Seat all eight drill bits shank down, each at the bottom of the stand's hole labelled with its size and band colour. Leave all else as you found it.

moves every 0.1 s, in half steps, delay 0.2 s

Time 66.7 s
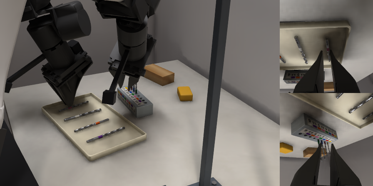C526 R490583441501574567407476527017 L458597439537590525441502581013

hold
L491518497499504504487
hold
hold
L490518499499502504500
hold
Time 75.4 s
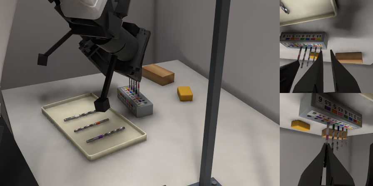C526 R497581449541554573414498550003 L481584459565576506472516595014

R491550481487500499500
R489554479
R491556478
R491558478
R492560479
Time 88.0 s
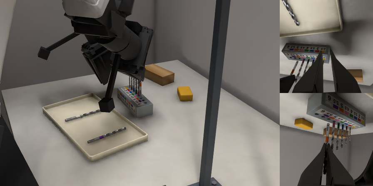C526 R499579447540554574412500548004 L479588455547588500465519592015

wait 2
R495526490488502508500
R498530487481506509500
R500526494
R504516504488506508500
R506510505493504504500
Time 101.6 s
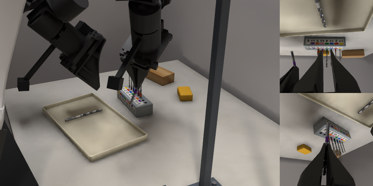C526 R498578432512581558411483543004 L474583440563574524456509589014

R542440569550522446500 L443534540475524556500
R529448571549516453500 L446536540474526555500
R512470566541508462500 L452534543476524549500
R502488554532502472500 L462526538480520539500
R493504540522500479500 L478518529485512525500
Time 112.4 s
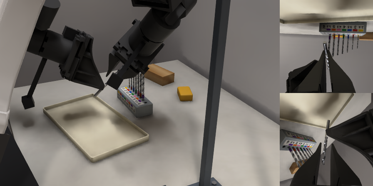C526 R482574432459568560424438519017 L480578431589541518474515595005

hold
R505510515501500501500
R505512530503504497500
R504518542
R502522545
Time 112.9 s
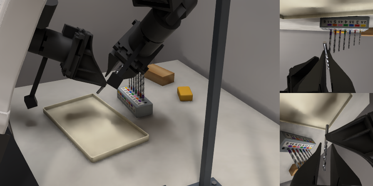C526 R482574432458568560424437519017 L480577431590539518474514596005

R500522541
R498520531501502499500
R498516520
hold
hold
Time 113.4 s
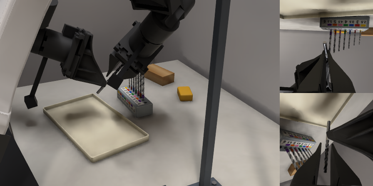C526 R481576437459568561424437519017 L480577431590539518474514596005

R503510511499500499483
hold
hold
R504512507499502499500
R504512507499502499500
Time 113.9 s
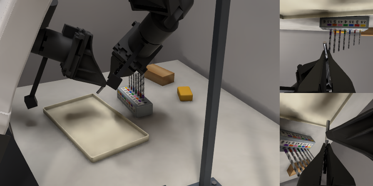C526 R481576438459567562424437518005 L480577432590539519474514595005

hold
hold
L494510500501500501510
hold
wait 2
L489504500
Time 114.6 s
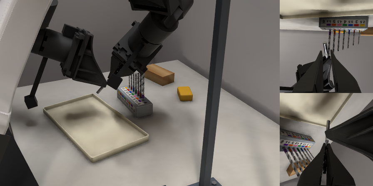C526 R481576438459567562424437518005 L480577432590539519474514595015

L477494504501496501500
L468492503500498506500
L462494497496504510500
R506504508501504493500 L463502501492506520500
R513492512505506486500 L464520515490506534500
R523484516509510473500 L460538531488504549500
R532482516511516461500 L458544548485500557500
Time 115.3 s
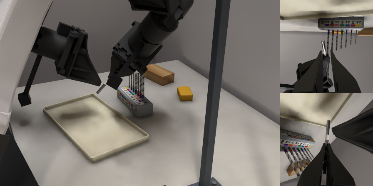C526 R482576438460568562424438519005 L477576432589541518474514596015

R542476517514520450500 L458542551482498560500
R552468521518524443500 L451544544482498563500
R560468521519528438500 L445546539482498566500
R567470516520532437500 L440544537484500567500
R570474510519534438500 L442542536483502569500
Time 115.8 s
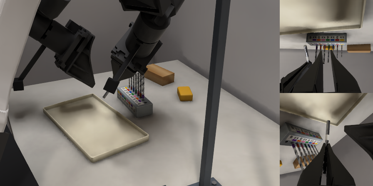C526 R485577438478572566415453523005 L472583442573566516468513594015

R575472507522534438500 L442542536483502569500
R580468509522534438500 L445538533481502567500
R580462511523534440500 L453532530482502560500
R577454517526534442500 L465524525485500549500
R569448523529530445500 L481518520488500533500
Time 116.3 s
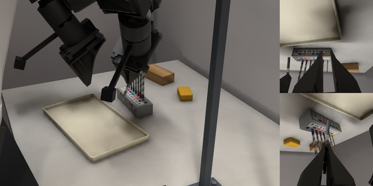C526 R495578437514569571409481537005 L468587451546588510462510592015

R553456528527526451500 L488516513
R534476531523518461500 L492512506496502513500
R517492532516510471500
R502510524511504483500 L496506499497502506500
R498528511503502491500
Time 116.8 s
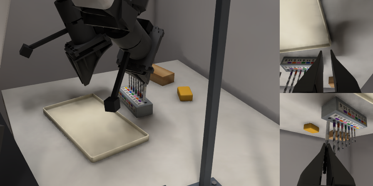C526 R502576439537557573412497547005 L467589454536593507459509591015

R496542496496500496500
R494542489493500499500
R495532490
R496524493
hold
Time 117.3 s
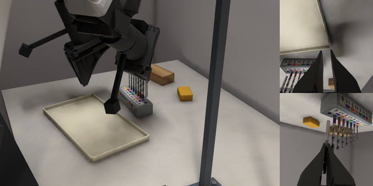C526 R502577441540554574412500548005 L466589453535593506459509591015

hold
R502504504503502500500
R505492510507504501500
R503490511
R502492510
R502502507504502501500
R502512504501502501500
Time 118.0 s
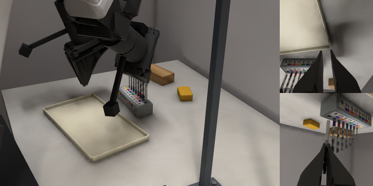C526 R502578441541553574413499549005 L466589453535593506459509591015

R500518503500502503500
R499524501497502503500
R496536493493502504500
R492544488489502506500
R494538489
R497532492493502504500
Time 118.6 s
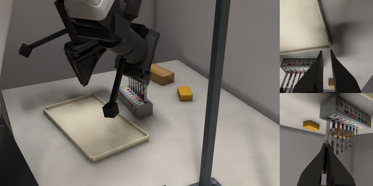C526 R501580441540555573413499549005 L466589453535593506459509591015

R498532493494502503500
hold
R497534494
R496536493
R495540490494500500500
R494544486493500496500
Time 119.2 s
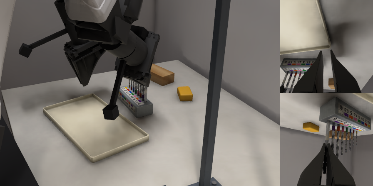C526 R501581441540554574413498549005 L466589453535593506459509591015

R492546482
R491550481
R491552481491498497500
R492554482
R492552479489500500500
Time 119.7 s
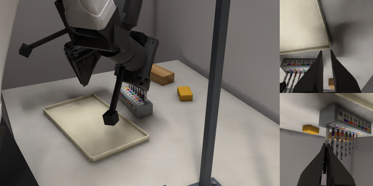C526 R501583441541553574413499549005 L466589453535593506459509591015

R492548479
R494530486493500499500
R498520493494500497500
R498516493496500499500
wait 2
R498518493496500499510
R498518493496500499506
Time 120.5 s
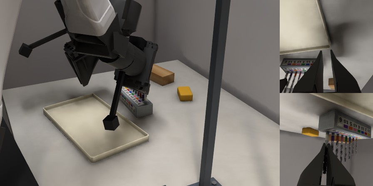C526 R501585441541552575413500549009 L466589453535593506459509591015

hold
hold
R494506492499498499500 L501494501499508499500
R490486485501500499500 L506476505500518489500
R483480471497496500500 L508454512501528479500
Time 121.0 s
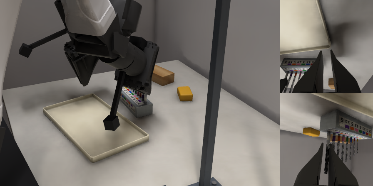C526 R501585441542552574413500549011 L466589453535593506460509591015

R477480454492492503500 L506432522505538469500
R477468437480486506500 L502414530507546463540
R477456416469480512500 L504406534510548457540
R478446392460476517540 L501410534515550457540
R481434368457476520540 L494418533517550458530
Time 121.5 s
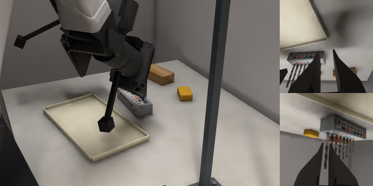C526 R499580433537558573411501545011 L465578458550587501479510597056

R477430355458478521540 L490426529520546461500
R470432360465480520540 L490432529520542464500
R469440386 L492444523517532470500
R478454424485490510500 L495460517512522478500
R486472457492494506500 L499476510508512486500
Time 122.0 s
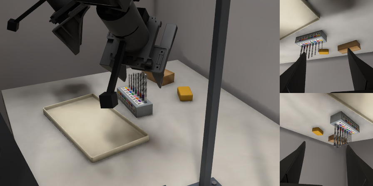C526 R499566415528570566408501538074 L463566464565576498499503600075

R491484478 L499490504
hold
hold
hold
hold
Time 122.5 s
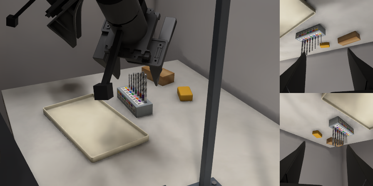C526 R497564409525574563407500537074 L462564465567574498504500600075

hold
hold
hold
hold
hold
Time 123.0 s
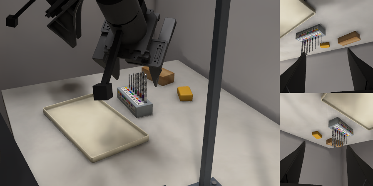C526 R497564409525574563407500537074 L462564465568574498504500600075

hold
hold
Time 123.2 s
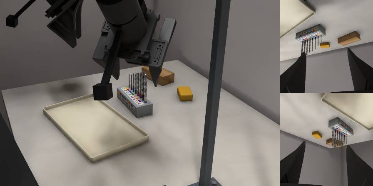C526 R497564409525574563407500537074 L462564465568574498504500600075

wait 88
L503492500
hold
hold
hold
hold
hold
hold
hold
hold
hold
hold
hold
hold
hold
hold
hold
hold
hold
hold
hold
hold
hold
hold
hold
hold
hold
hold
hold
hold
hold
hold
hold
hold
hold
hold
hold
hold
hold
hold
hold
hold
hold
hold
hold
hold
hold
hold
hold
hold
hold
hold
hold
hold
hold
done
